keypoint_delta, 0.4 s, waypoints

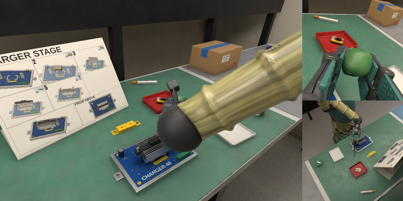R 88 303 484, 13 38 92, 99 0 -14, 31. Base. Camera 440, 1 51 86, 100 -3 0

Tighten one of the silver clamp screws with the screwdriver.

R502470513502566459483567462 B500500500
